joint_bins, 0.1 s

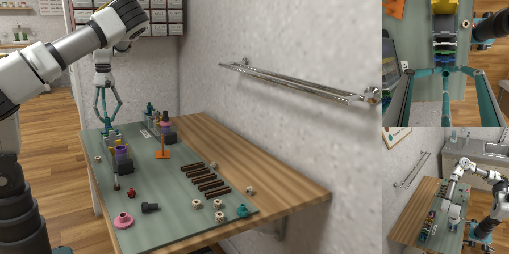R joints 123 -5 -111 92 -61 68 117, 372 199 906, -3 -1 -100, -86 50 2, 18, tips 0 -16 199, 15 7 199, -12 8 199. Torso joints 269. Base. Camera 186 -972 1332, 41 83 -38, 90 -44 0

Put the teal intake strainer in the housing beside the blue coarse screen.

126 127 126 128 126 126 129 4 128 128 128 128 128 128 127 127 128 128 128 128 128
